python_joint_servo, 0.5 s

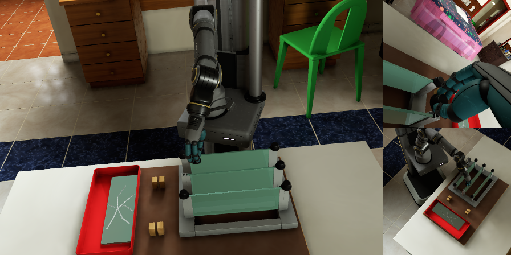R joints -25 9 -6 94 -25 40 39, 545 132 184, 10 0 -99, 99 -10 10, 13, tips 12 25 104, 20 48 105, 6 52 105. Torso joints 402. Base. Camera 1309 467 937, -72 -32 -61, -34 94 -9
arm.servo_j([-0.433, 0.150, -0.098, 1.646, -0.429, 0.697, 0.687])
arm.gripper.move(0.013)
arm.move_thumb(0.012, 0.025, 0.104)
arm.move_index(0.020, 0.048, 0.105)
arm.move_middle(0.006, 0.052, 0.105)
torso.move(0.402)
base.move(0.000, 0.000, 0.000)

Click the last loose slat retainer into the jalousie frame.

arm.servo_j([-0.364, 0.182, -0.119, 1.665, -0.391, 0.641, 0.527])
arm.gripper.move(0.000)
arm.move_thumb(0.013, 0.035, 0.101)
arm.move_index(0.020, 0.045, 0.104)
arm.move_middle(0.005, 0.045, 0.102)
